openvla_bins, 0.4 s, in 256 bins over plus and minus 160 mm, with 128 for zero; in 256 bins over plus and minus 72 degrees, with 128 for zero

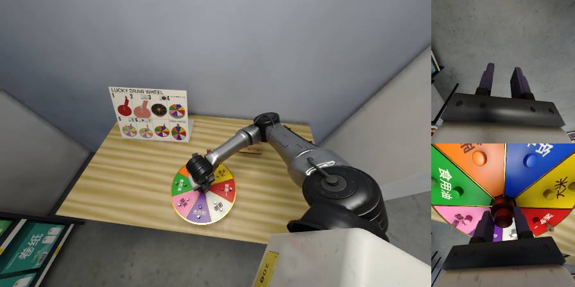R -57 183 645, -1 55 84, 88 -40 27, 39. L -351 496 330, 0 55 83, 100 6 -3, 34. Base. Head -56 57. Camera 736, 0 -55 -83

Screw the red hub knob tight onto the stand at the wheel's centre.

128 128 128 129 83 61 106 128 128 128 128 128 128 92 128 128 128 128 128
